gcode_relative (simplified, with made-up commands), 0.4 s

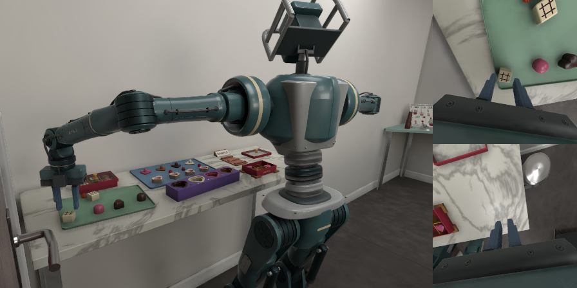R 366 -396 1000, 0 1 -100, 14 -99 -1, 13. L 247 695 934, 0 0 -100, -32 -95 0, 36. Base. Camera -606 690 1331, 83 -50 -25, -51 -86 3

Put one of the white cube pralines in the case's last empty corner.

T2 G91 G1 X-0.1 Y0.2 Z-16.7
